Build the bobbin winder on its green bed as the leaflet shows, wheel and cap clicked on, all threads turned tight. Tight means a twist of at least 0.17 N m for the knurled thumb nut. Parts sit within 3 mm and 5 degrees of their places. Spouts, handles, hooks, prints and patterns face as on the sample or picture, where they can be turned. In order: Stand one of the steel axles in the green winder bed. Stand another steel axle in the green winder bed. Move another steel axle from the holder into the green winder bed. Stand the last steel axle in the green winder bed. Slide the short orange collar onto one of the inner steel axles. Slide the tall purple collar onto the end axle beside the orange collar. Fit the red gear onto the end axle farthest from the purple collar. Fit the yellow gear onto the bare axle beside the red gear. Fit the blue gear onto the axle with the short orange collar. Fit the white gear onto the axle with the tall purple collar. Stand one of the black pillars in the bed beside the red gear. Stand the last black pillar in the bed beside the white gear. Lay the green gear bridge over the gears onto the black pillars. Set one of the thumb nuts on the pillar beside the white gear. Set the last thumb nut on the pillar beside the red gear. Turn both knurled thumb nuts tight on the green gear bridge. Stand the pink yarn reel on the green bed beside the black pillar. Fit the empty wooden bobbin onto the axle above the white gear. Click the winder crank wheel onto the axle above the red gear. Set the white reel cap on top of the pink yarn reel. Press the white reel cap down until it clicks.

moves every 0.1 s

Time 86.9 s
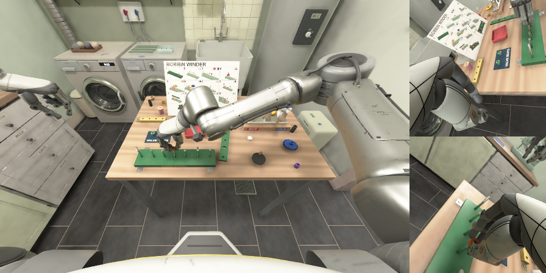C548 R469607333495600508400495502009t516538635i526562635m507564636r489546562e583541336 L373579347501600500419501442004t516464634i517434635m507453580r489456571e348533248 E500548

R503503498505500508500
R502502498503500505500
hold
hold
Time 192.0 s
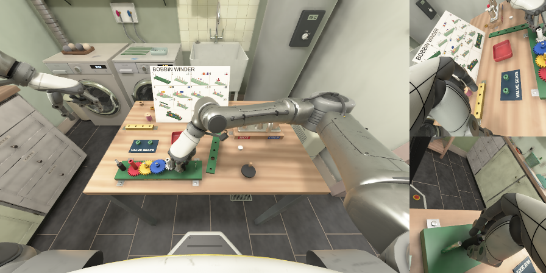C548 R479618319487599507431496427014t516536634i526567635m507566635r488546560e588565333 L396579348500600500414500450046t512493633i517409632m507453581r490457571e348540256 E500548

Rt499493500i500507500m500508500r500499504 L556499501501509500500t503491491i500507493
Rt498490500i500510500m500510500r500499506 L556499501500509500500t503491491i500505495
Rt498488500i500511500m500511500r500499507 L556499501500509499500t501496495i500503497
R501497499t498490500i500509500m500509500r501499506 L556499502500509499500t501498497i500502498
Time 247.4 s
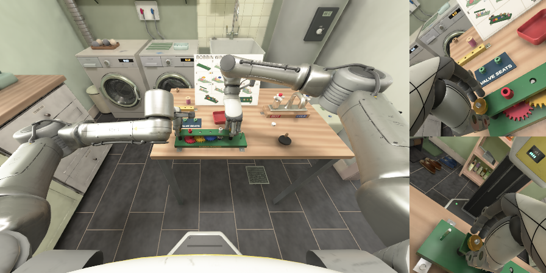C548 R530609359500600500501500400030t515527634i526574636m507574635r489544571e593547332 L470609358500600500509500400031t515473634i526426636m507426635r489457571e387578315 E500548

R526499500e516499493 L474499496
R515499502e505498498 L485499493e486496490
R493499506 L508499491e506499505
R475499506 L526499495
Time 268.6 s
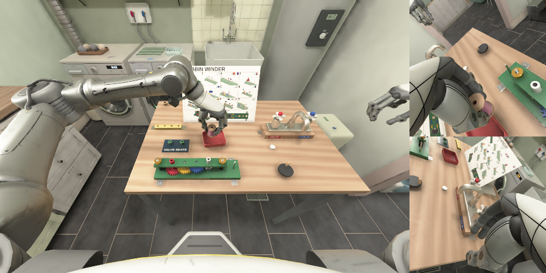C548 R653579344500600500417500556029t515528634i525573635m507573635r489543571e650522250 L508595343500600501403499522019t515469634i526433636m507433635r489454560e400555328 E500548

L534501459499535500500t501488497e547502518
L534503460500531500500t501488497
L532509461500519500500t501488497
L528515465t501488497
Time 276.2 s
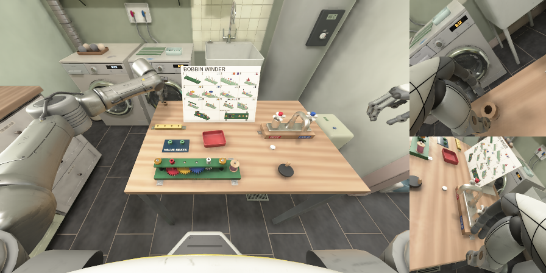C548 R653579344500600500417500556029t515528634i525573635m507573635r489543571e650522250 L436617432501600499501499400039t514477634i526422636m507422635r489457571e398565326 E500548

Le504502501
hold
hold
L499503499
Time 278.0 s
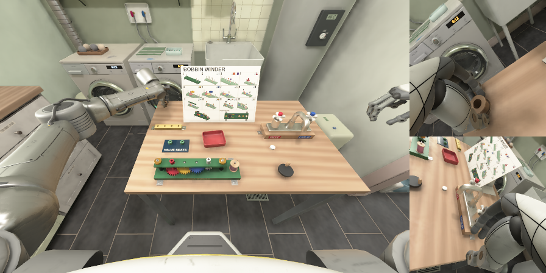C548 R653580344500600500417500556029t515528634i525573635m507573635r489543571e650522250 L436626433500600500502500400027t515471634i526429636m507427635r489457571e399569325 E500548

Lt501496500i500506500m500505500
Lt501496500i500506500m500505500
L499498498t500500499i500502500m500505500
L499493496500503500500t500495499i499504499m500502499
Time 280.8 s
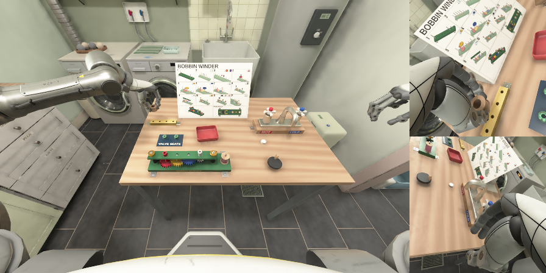C548 R653579344500600500417500556029t515528634i525573635m507573635r489543571e650521249 L439597382500600500437500422016t516466634i526435635m507433635r489453560e364548297 E500548

Lt501481494 B456457501
Lt501481494 B453454501
Lt501481494 B451452500
Lt501481494 B450451500
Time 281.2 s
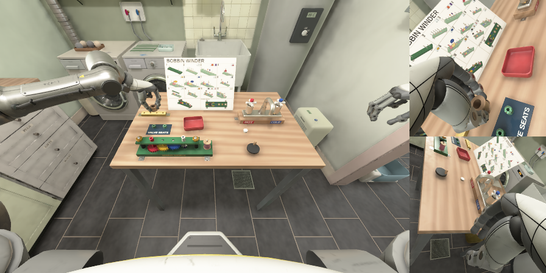C548 R653579344500600500417500556029t515528634i525573635m507573635r489543571e650522250 L439597382500600500437500422016t516466634i526435635m507433635r489453560e363548297 E500548

Lt501481494 B450451500
Lt501481494 B453453501
Lt501481494 B456457501
Lt501481494 B460461500
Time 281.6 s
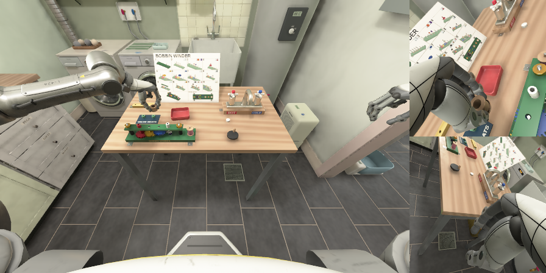C548 R653579344500600500417500556029t515528634i525573635m507573635r489543571e649522251 L439596383500600500437500422016t516466634i526435635m507433635r489453560e363549298 E500548

Lt501481494 B466466500
Lt501481494 B472472500
Lt501481494 B479480500
Lt501481494 B487488500
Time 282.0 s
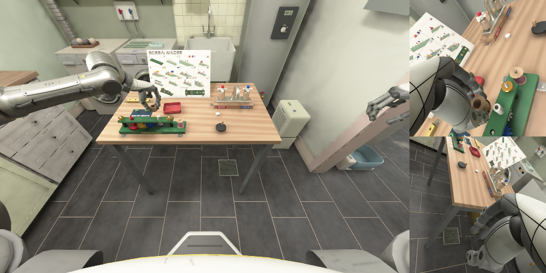C548 R652580345500600500417500556029t515528634i525573635m507573635r489543571e649522251 L439597383500600500437500422016t516466634i526435635m507433635r489453560e362549298 E500548

Lt501481494
Lt501481494
Lt501481494
Lt501481494
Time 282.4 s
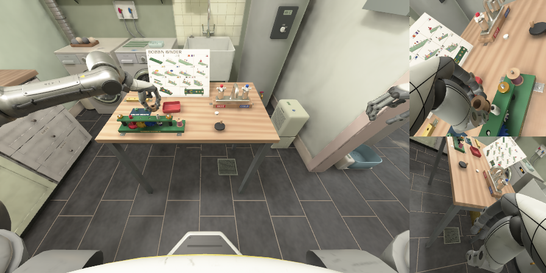C548 R653579344500600500417500556029t515528634i525573635m507573635r489543571e650522250 L439597383500600500437500422016t516466634i526435635m507433635r489453560e364549297 E500548

Lt501481494
Lt501481494
Lt501481494
Lt501481494
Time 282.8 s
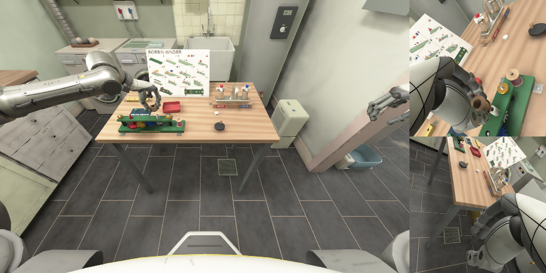C548 R653579344500600500417500556029t515528634i525573635m507573635r489543571e650522251 L439597383500600500437500422016t516466634i526435635m507433635r489453560e363549297 E500548

Lt501481494
Lt501481494
Lt501481494
L501502499501500500500t501481494
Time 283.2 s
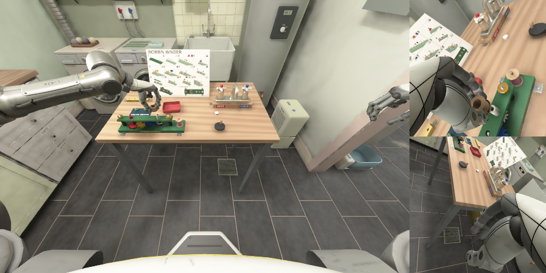C548 R653579344500600500417500556029t515528634i525573635m507573635r489543571e650522250 L439597383500600500437500422016t516466634i526435635m507433635r489453560e363549297 E500548

L503507499503500500500t501481494
L504511498504501499500t501481494
L503512498504501499500t501481494
L501509498t501481494
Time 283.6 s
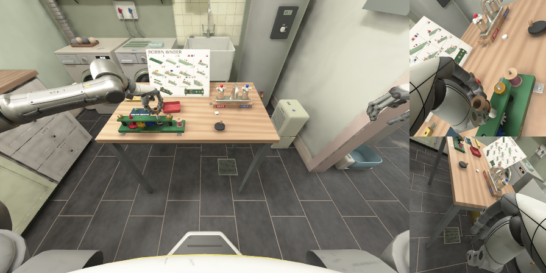C548 R653579344500600500417500556029t515528634i525573635m507573635r489543571e650522250 L441601383501600505436505423016t516466634i526435635m507433635r489453560e363552297 E500548

L499504499502500500500t501481494
L499500499501500500500t501481494
L499499499t501481494
Lt500481494
L499501499t500481494
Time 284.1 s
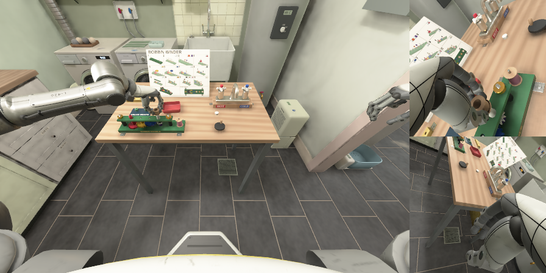C548 R653579344500600500417500556029t515528634i525573635m507573635r489543571e650522250 L441602383501600506436505423016t516466634i526435635m507433635r489453560e363553296 E500548

L500503499t500481494
L500504499t500481494
L499504499t500481494
L499504499t500481494
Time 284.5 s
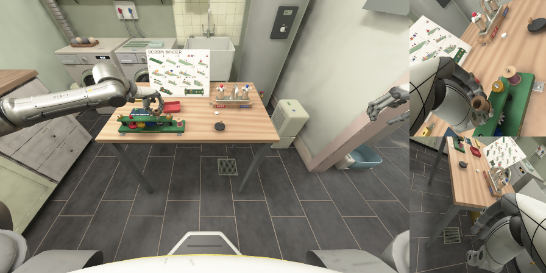C548 R653579344500600500417500556029t515528634i525573635m507573635r489543571e650522250 L441603383501600506436505423016t516466634i526435635m507433635r489453560e363554296 E500548

L499504499t500481494
L499504499t500481494
L499505499t500479493i497512496
L498506499t501477492i497513496m500510496
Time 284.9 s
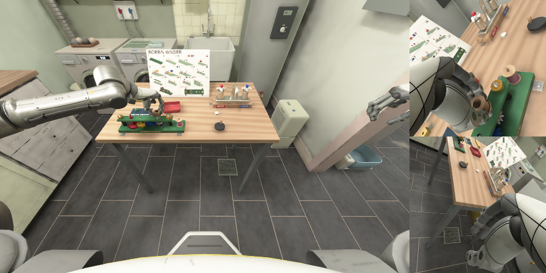C548 R653579344500600500417500556029t515528634i525573635m507573635r489543571e650522251 L441604383501600507436506423016t516466634i526435635m507433635r489453560e363554297 E500548

Lt501474490i497514495m500511495
Lt501473490i497515494
Lt501473490m499512495
Lt501474490
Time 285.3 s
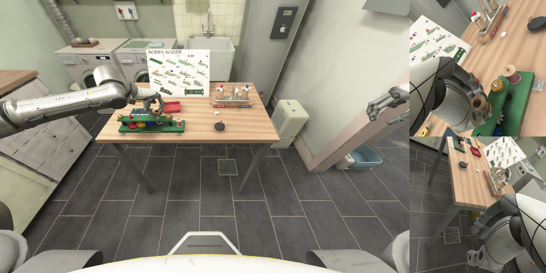C548 R653579344500600500417500556029t515528634i525573635m507573635r489543571e650522251 L441605383501600507436506423015t516466634i526435635m507433634r489453560e363555297 E500548

L498503499500500498500t501474490
L498500499500500495500t501474490
L498496499500500494500t501474490
L498494499t501474490
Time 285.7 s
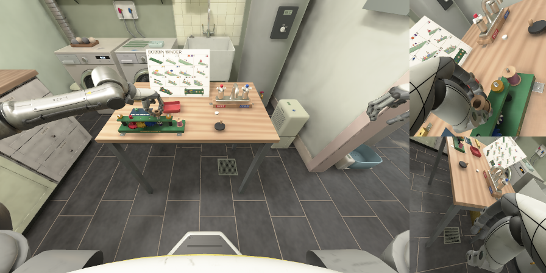C548 R653579344500600500417500556029t515528634i525573635m507573635r489543571e650522250 L441605383506600506437509423015t516466634i526435635m506434634r489453560e362555295 E500548

Lt500482494i497511496m501508497
Lt500482494
Lt500482494
Lt500481494m500508497
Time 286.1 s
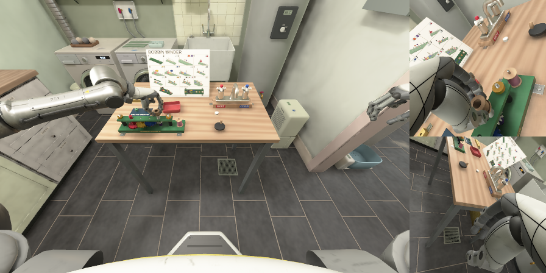C548 R653579344500600500417500556029t515528634i525573635m507573635r489543571e650522250 L441604383506600507437509423016t516466634i526435635m507433635r489453560e362554295 E500548

Lt500481494
L500499498500500501500t500481494
L500499498499500503500t500481494
L500499499499500503500t499481494
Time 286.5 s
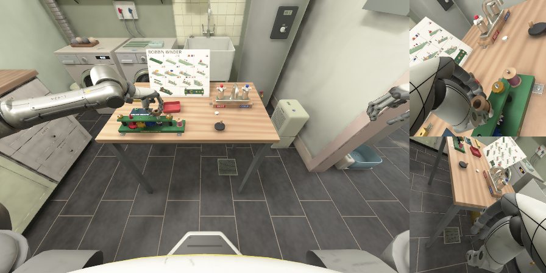C548 R653579344500600500417500556029t515528634i525573635m507573635r489543571e650522250 L441604383505600506437508423016t516467634i526435635m507433635r489453560e362554295 E500548

L500500499t499481494
L499502499t499481494
L498504499t499481493
L499505499t499481493
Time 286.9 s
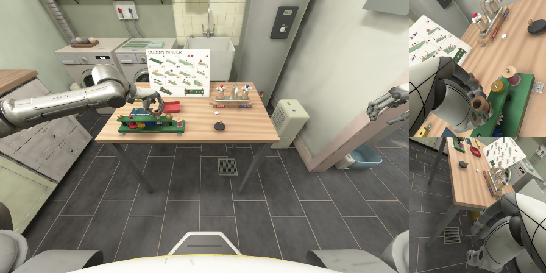C548 R653579344500600500417500556029t515528634i525573635m507573635r489543571e650522250 L441604383503600505437506423016t516467634i526435635m507433635r489453560e362554296 E500548

L499505499t499481494
L499504499t499481494
Lt500478493i498512496m499509497
Lt500475491i498514495m499510496
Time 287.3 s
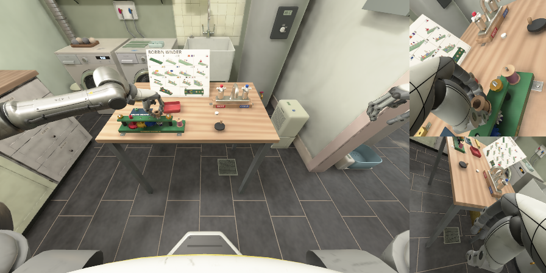C548 R653579344500600500417500556029t515528634i525573635m507573635r489543571e650522251 L441606383503600506437506423016t516467634i526435635m507433635r489453560e362555296 E500548

Lt500473490i497515495m499511495
Lt500473490
L499502499t500473490
L499504499t500474490
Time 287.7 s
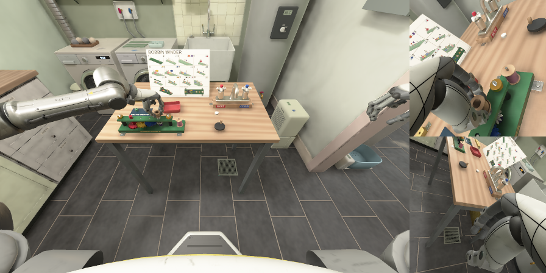C548 R653579344500600500417500556029t515528634i525573635m507573635r489543571e650522251 L441606383503600506437506423015t516466634i525435636m506434634r489453560e362555296 E500548

L499507499t500474490
L499510499t500474490
L499511499t500474491i497516494
L499510499t499474491
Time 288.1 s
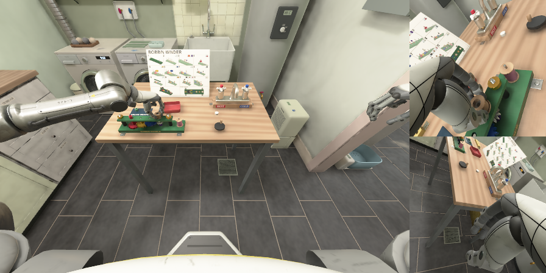C548 R653579344500600500417500556029t515528634i525573635m507573635r489543571e650522251 L441608383503600506437507423015t516466634i525435636m506434634r489453560e363557296 E500548

Lt499474490
L499504498t499474490
L499503499t499474490
L499501499t499474490m501511496
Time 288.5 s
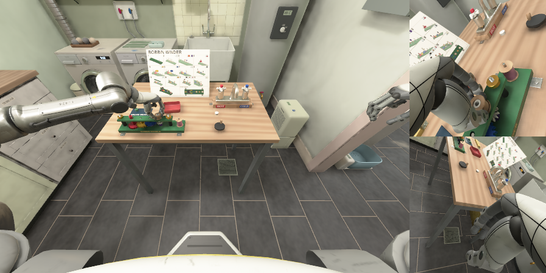C548 R653579344500600500417500556029t515528634i525573635m507573635r489543571e650522251 L441609383503600506437506423015t516466634i525434636m506434634r489453560e363557296 E500548

Lt499474490
L499500498t499474490
Lt498474490
Lt498474490
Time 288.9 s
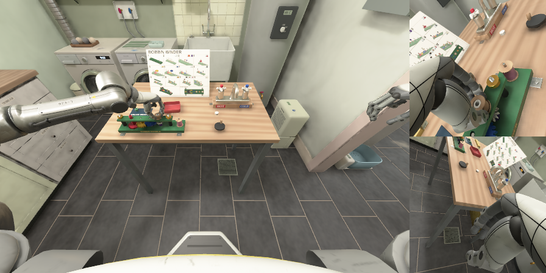C548 R653579344500600500417500556029t515528634i525573635m507573635r489543571e650522251 L441609383503600506437506423016t516466634i525434636m507433635r489453560e362557296 E500548

L500500499t498478492i498514494m500509496
Lt497481493i498513495m500508497
Lt497482494i498512496m500507497
Lt497482494
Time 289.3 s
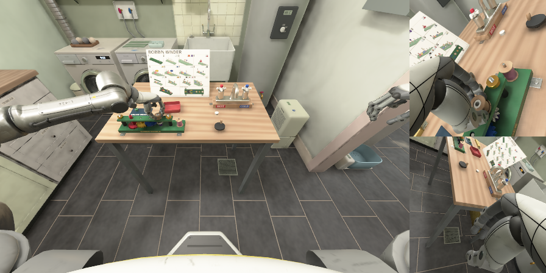C548 R653579344500600500417500556029t515528634i525573635m507573635r489543571e650522251 L441609383503600505437506423016t516466634i526435635m507433634r489453560e363557296 E500548

Lt497482495i498511497
Lt498491498i499505498m500503499
Lt500500499i500500499m500501500
Lt500501500i499499500m500499500
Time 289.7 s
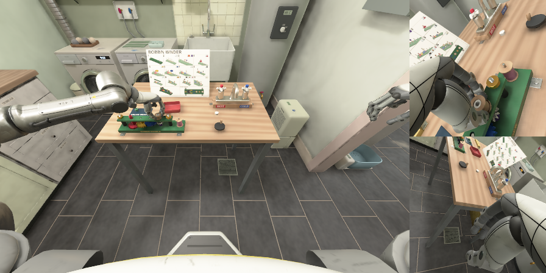C548 R653579344500600500417500556029t515528634i525573635m507573635r489543571e650522251 L441609383503600505437506423017t516467634i527434635m507433635r489453560e363557296 E500548

hold
Lt500501500i499499500m500499500
Li500499500m500498500
L499496499500499500500t499505500i500495499m500494500r500501501
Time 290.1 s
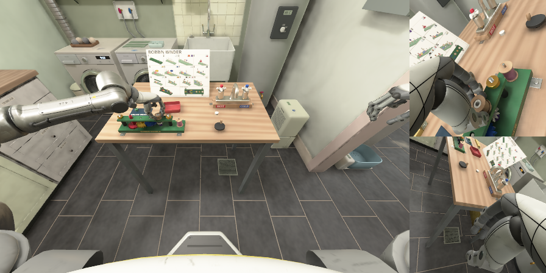C548 R653579344500600500417500556029t515528634i525573635m507573635r489543571e650522251 L441609383503600505437506423020t515468634i526432636m507431635r489453560e363557296 E500548

L500489499500496500500t498510500i500489499m500489500r500502505
L505479499500493500500t498512500i499486499m500487500r500503507
L512473499500490501500t498511500i499488500m500489500r500502507
L523474498499487501500t498510500i500490500m500490500r500501506
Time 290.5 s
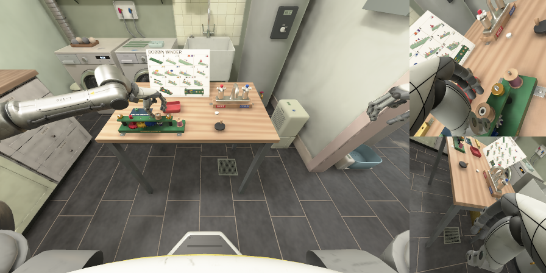C548 R653579344500600500417500556029t515528634i525573635m507573635r489543571e650522250 L444602383502600505444506417046t514480634i525418635m507418635r489456567e364555298 E500548

L535481498499485500500t499509500i500491500m500491500e521499526
L544491498499484500500m500494500
L548500498499483500500r500500501
L550506498499482500500t500501500
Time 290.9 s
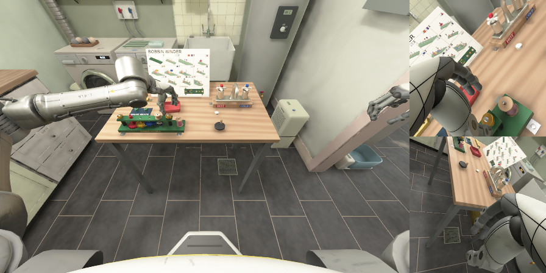C548 R653579344500600500417500556029t515528634i525573635m507573635r489543571e650522250 L460597382501600504464504407063t512489634i526410635m507409635r489456571e374557310 E500548

L550509498499482500500
L550510498500482500500
L550511497500482500500
L550511497499482500500e559510529
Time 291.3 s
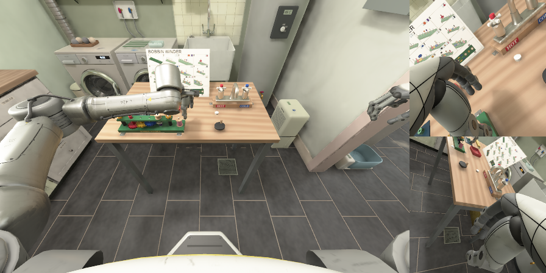C548 R653579344500600500417500556029t515528634i525573635m507573635r489543571e650522250 L482602382500600502490502401063t512489634i525410635m507409635r489457571e395564324 E500548

L550510497499482500500
L550510498500482500500
L549511497499482500500
L547511498499485500500
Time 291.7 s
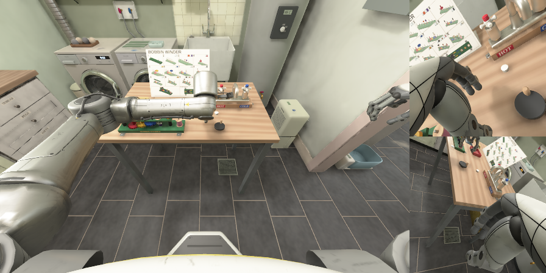C548 R653579344500600500417500556029t515528634i525573635m507573635r489543571e650522250 L502607382500600501517501401063t512489634i525409635m507409635r489457571e420568333 E500548

L543513497500488500500e554507506
L533512498501492500500e541503503
L521510498
L510507499
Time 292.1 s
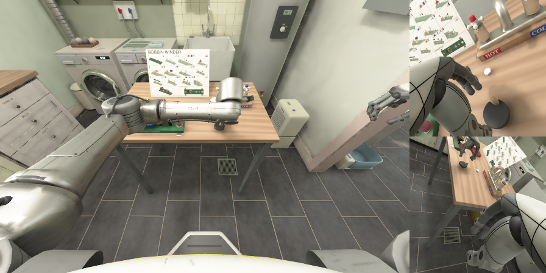C548 R652579344500600500417500556029t515528634i525573635m507573635r489543571e649521250 L517612381499600500529500404063t512489634i526409635m507409635r489457571e437570335 E500548

L503503499
L499500499
hold
hold
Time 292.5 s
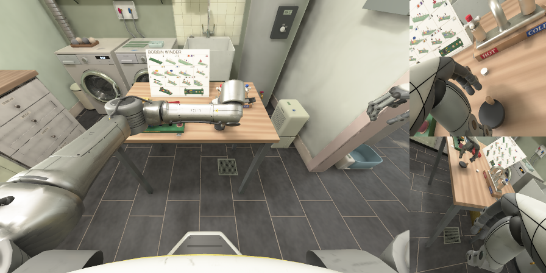C548 R652579344500600500417500556029t515528634i525573635m507573635r489543571e649522250 L518613381500600501529501404063t512489634i526409635m507409635r489457571e438571335 E500548

L498501499
L498504499
L498508499
L499513498
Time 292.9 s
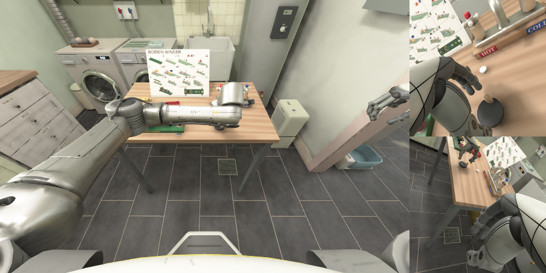C548 R652579344500600500417500556029t515528634i525573635m507573635r489543571e649522250 L518616381500600500529500404063t512489634i526409635m507409635r489457571e438572335 E500548

L499517498
L499518499
L499515499
L499510499
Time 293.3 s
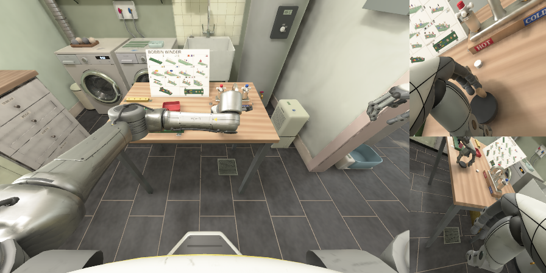C548 R652579344500600500417500556029t515528634i525573635m507573635r489543571e649522250 L518623381500600500529500404063t512489634i526409635m507409635r489457571e438576334 E500548

L499505499
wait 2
Lt500499500i500501500
Lt501496500i500505500m500503500
Lt501495500i500506500m500505500
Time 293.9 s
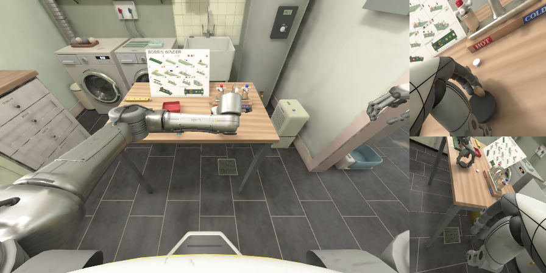C548 R652579344500600500417500556029t515528634i525573635m507573635r489543571e649522250 L518624381500600500528501404061t512488634i525411635m507410635r489457571e438577333 E500548

Lt501495500i500505500
Lt501496500i500505500m500504500
Lt501496500m500504500
Lt500501500i500500501m500504500
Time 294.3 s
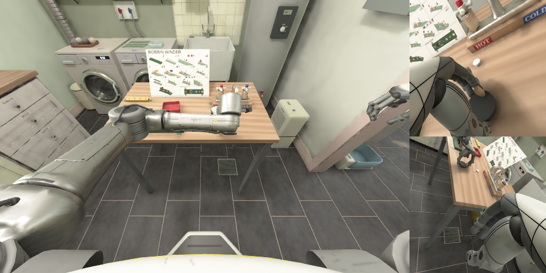C548 R652579344500600500417500556029t515528634i525573635m507573635r489543571e649522250 L518624381500600500528501404051t513484634i526416635m507415635r489457571e438577333 E500548

Lm500504500
L499498499t500499500m500499500
L496493499500502500500t501492500i500503500m500501500r500500499
L491485501500505500500t501486499i500506499m500503500r500500497
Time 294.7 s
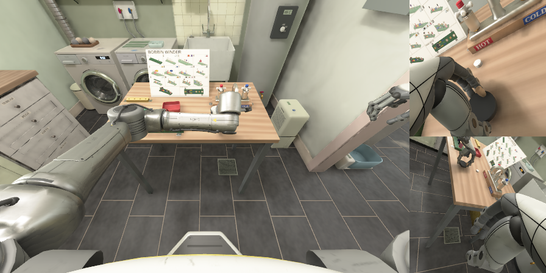C548 R652579344500600500417500556029t515528634i525573635m507573635r489543571e649522250 L517622381500600500527501404050t513483634i526416636m507416635r489456571e437577333 E500548

L480477504500508500500t501485498i499507499m500507499e476483503
L468471507500511500500t500487498i499508499r500500497
L459470509500513499500t501486498i499509499m500509498r500500497
L454472509499514500500t501486498r500500497
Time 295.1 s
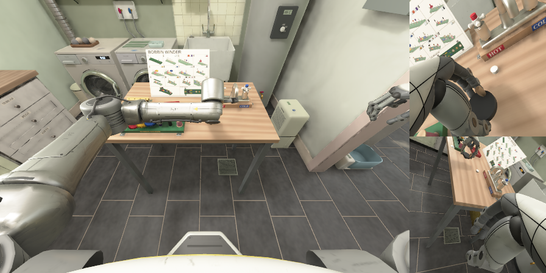C548 R652579344500600500417500556029t515528634i525573635m507573635r489543571e650521250 L504611384500600501511501401048t513482634i526417636m507418635r489456566e422570333 E500548

L452473510500515500500t501486498r500499497
L452473510500515500500t501485498r500499497e449479487
L452474510500515500500t501485498r500499497
L452473510500514500500t501485498m500507498r500499497
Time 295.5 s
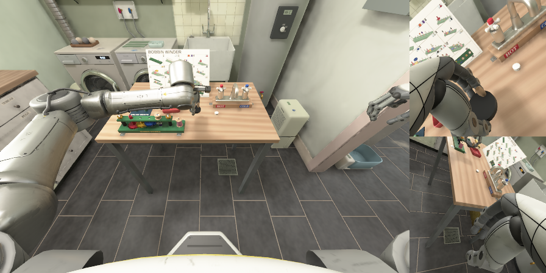C548 R653579344500600500417500556029t515528634i525573635m507573635r489543571e650522250 L484601389500600501489501401048t513482634i526417636m507418635r489455563e401561328 E500548

L451476509500514500500t501485498
L450478507500515500500t501485497r500499498
L448481504500515500500t501485497r500499499
L447484502500514499500t501485498r500499499e462483473
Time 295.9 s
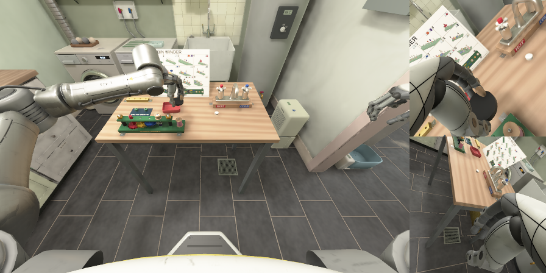C548 R653579344500600500417500556029t515528634i525573635m507573635r489543571e650522250 L463592391500600501468501405048t513482634i526417636m507418635r489454560e384555318 E500548

L446488498499514499500t500485498
L445490495500514500500t500485498
L445494492500515500500t501485498
L446497490500515500500t500485498
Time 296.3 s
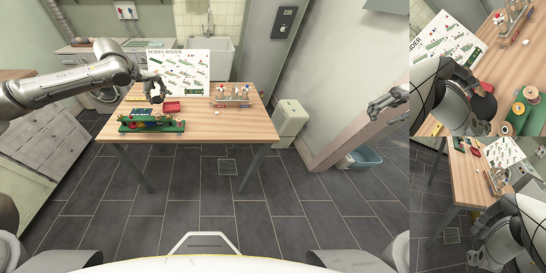C548 R653579344500600500417500556029t515528634i525573635m507573635r489543571e650522250 L441589389500600501449501414048t513482634i526418636m507418635r489454560e369549304 E500548

L446499489500514500500t500485498
L446500488500514500500t500485498
L446504489500515500500t500485498
L448509489499514500500t500484498
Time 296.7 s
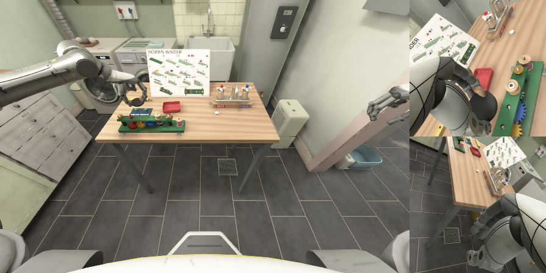C548 R653579344500600500417500556029t515528634i525573635m507573635r489543571e650522251 L419590385501600501432502427048t513482634i526418636m507418635r489454560e359546291 E500548

L456518490499510500500t500484498
L466524492500506501500t500485498e493504488
L479525495500503501500t500485498e497504495
L490520497t500485498e499507499
